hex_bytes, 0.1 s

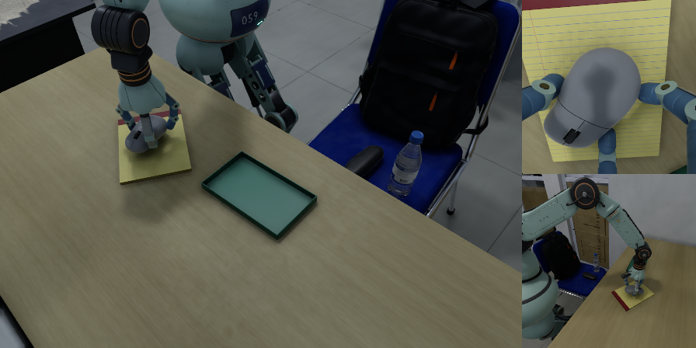R -257 614 718, -1 100 8, 94 4 -35, 63, tips 0 -52 147, 31 19 146, -27 13 145. Camera 1409, -3 73 69, 100 4 0

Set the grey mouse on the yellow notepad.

7FE800813800800800A908007E980481581980D7F682A80D
